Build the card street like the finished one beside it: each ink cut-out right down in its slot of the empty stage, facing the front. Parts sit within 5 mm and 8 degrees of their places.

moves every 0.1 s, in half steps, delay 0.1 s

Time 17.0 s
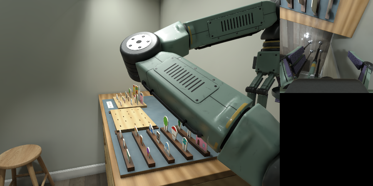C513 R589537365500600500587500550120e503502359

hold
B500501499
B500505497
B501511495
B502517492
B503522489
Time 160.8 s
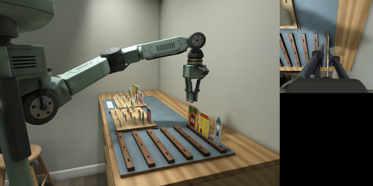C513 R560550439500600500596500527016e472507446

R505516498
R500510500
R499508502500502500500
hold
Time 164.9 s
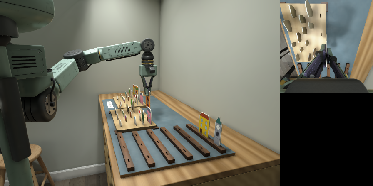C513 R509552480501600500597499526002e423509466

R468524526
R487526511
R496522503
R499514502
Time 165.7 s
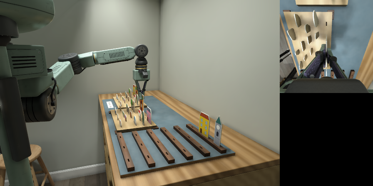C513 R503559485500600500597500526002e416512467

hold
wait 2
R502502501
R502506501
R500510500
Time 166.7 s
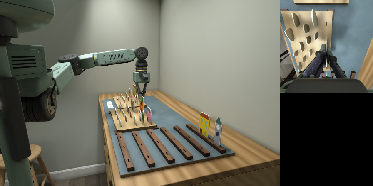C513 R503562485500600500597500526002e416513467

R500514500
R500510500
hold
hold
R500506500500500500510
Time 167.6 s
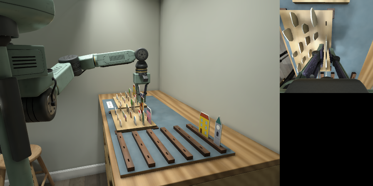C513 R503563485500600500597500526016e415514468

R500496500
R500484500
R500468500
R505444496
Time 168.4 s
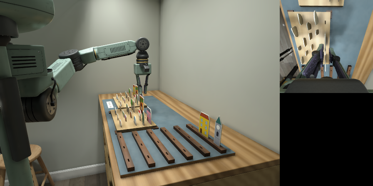C513 R506549482501600500596499526016e419508466

R571496427
R577504421
R578504419
R579504418
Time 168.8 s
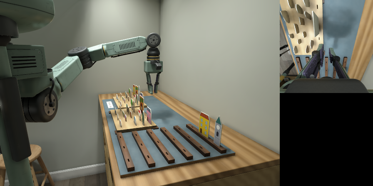C513 R520547468500600500596500526016e432505463

R576504418
R579506418
R579506418
R579504418
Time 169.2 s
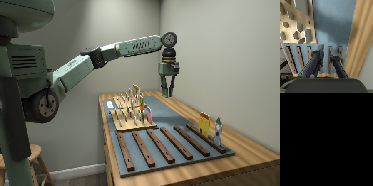C513 R537548451500600500596500526016e448504459

R579504418
R579504418
R577506421
R571508427
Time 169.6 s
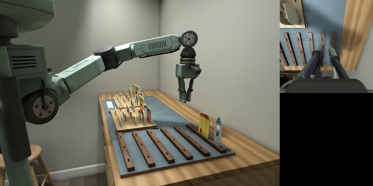C513 R553549434500600500596500526016e466505449

R561512438
R542518457
R524522477
R510520490
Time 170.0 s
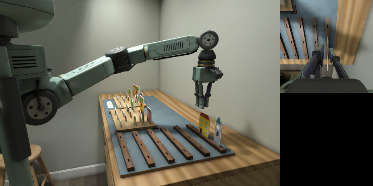C513 R566551420500600500596500526016e479507439

R505516496
R501510498
R500508500
hold
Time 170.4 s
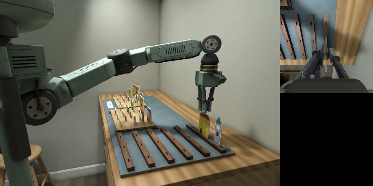C513 R568555419500600500596500526016e481509438

hold
hold
R500508500
R500520500
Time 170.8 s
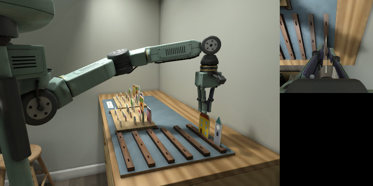C513 R568555419500600500597500526016e481509439

R498534499
R498540499
R497536501
R500526500
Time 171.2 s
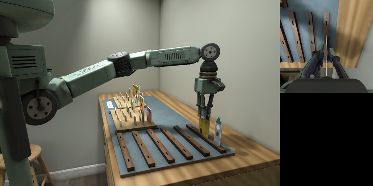C513 R567562419500600500596500526016e480512440

R500512500
R500504500
R500500500
R500500500500500500484
hold
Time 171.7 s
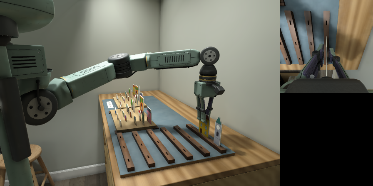C513 R567565419500600500596500526016e480513441

hold
hold
hold
hold
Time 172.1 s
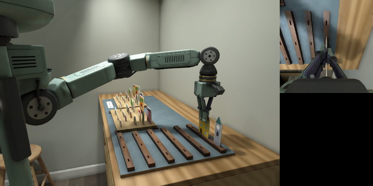C513 R567565419500600500596500526003e480513441

hold
hold
R500494500
R500482500
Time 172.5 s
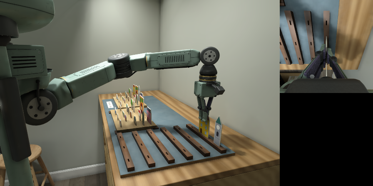C513 R567565419500600500596500526002e480513441

R494468506
R486456517
R470456538e467470519
R450460562
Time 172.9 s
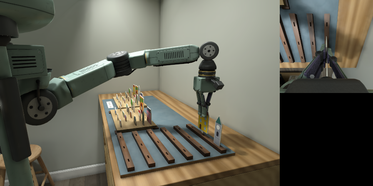C513 R566559420500600500597500526002e479510441

R437468578
R432472584
R433474582
R435472583
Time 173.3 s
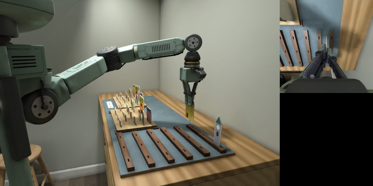C513 R554552436501600500596499526002e465505450

R434472585
R431474585
R432474584
R435474583
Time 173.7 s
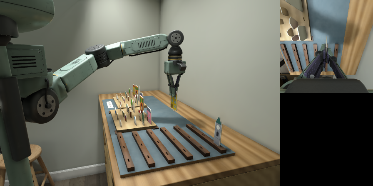C513 R539546453501600500596499526002e451503457

R435474583
R431472585
R432472584
R435474583
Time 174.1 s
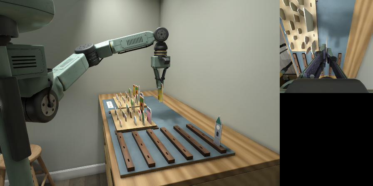C513 R525540471501600500597499526002e438502461

R434474585
R432474584
R436476581
R438480576
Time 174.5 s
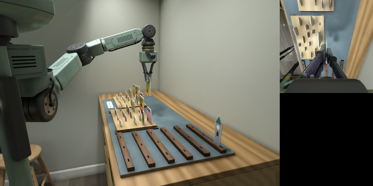C513 R511534489501600500597499526002e429501462

R449498565
R462522550
R475552534
R487578516
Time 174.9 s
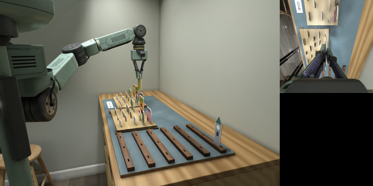C513 R499534502500600500596500526002e423502463

R494590506
R499586502
R501570498
R501548498
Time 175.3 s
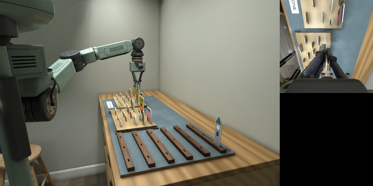C513 R498551505500600500596500526002e418510466

R500532500
R500520500
R500514500
R500508500
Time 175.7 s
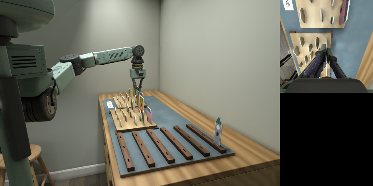C513 R498559505500600500596500526002e417514468

R500506500
R500504500
hold
hold
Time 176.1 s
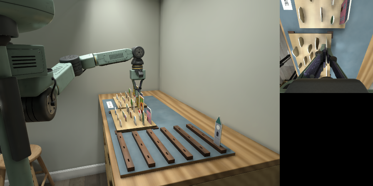C513 R498561505500600500596500526002e416514468

R500502500
R500506500
R500510500
R500512500
R500514500
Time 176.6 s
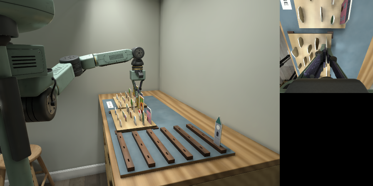C513 R498562505500600500596500526002e416515468

R500516500
R500516500
R500514500
hold
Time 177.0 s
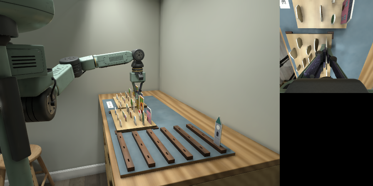C513 R498564505500600500596500526002e416516468

hold
R500506500499500502510
R500502500
hold
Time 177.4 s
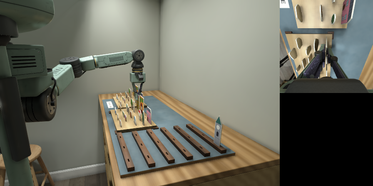C513 R498565505500600500596500526009e416517468

hold
hold
R500496500
R500484500
R501466498
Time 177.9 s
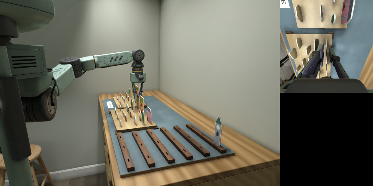C513 R498564505500600500596500526016e416516468

R506444494
R509430487
R521436470
R534452450
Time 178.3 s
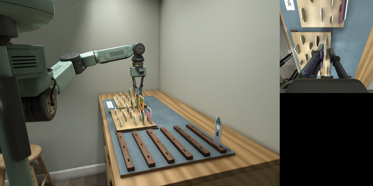C513 R499554503500600500596500526016e418511467

R553474428
R560488414
R563496409
R567498406
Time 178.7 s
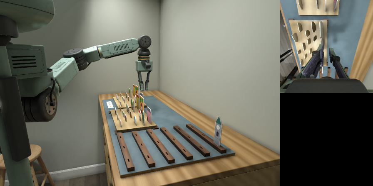C513 R508547490500600500596500526016e424507465

R567498406
R566498408
R564498407
R564498407
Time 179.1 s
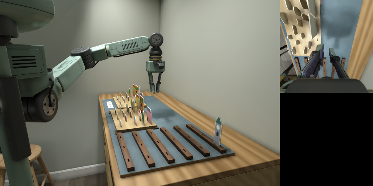C513 R523546470499600500596500526016e435505463

R566498408
R568498405
R567498406e568488466
R567496406
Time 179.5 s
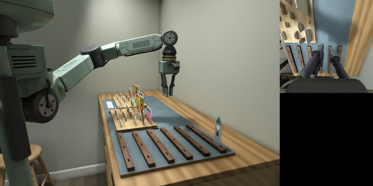C513 R536546450499600500596501526016e449503458

R565496410
R566498408
R567498406
R565498406
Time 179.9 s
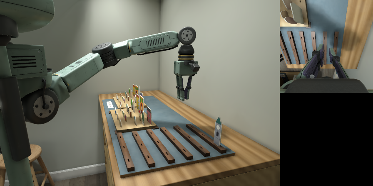C513 R550545431499600500596501526016e464502449

R563496409
R565498410
R560502414
R550508429
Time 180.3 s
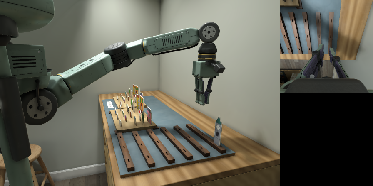C513 R564545411499600500596501526016e480502436

R537514449
R522518471
R509520487
R503518495
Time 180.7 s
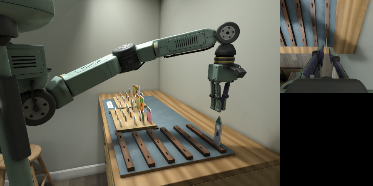C513 R573547400499600500596501526016e489505426

R500512500
R500506500
R500502500
hold
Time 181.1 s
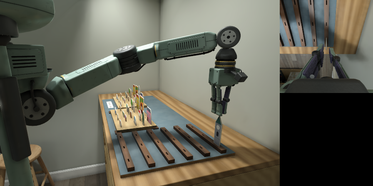C513 R573550399500600500596500526016e489506426

hold
R500512500
R500526500
R500544500
R501554498
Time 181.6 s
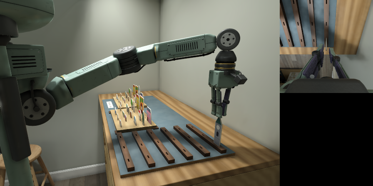C513 R573553399500600500596500526016e489507427

R500550500
R500532500
R500516500
hold
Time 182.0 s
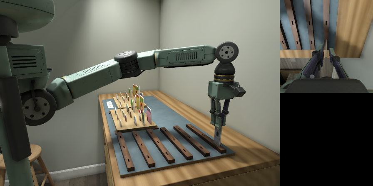C513 R573562399500600500596500526016e489511430

hold
R500498500500500500484
hold
hold
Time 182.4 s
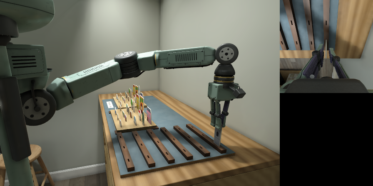C513 R573563399500600500596500526014e489511430

R500500500
hold
hold
hold
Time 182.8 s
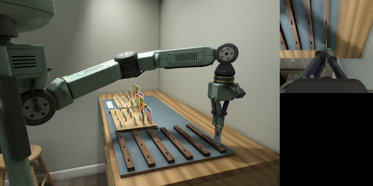C513 R573563399500600500596500526002e489511430

hold
R500498500
R500488500
R499474502
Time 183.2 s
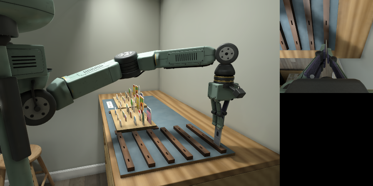C513 R573563399500600500596500526002e489511430

R489462512
R475458525
R454460550
R438466569
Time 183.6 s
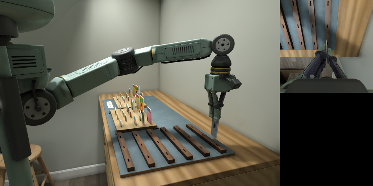C513 R570555403500600500596500526002e486508431

R428472579
R428474579
R427476581
R424476582
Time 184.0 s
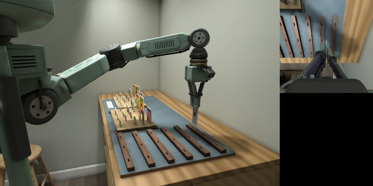C513 R555549419500600500596500526002e472503444

R424474582
R427474581
R424476582
R425476580e418488529
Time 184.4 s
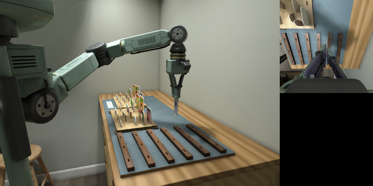C513 R539543436500600500596500526002e454501454

R427476581e422488522
R427476581
R424476582
R428478577
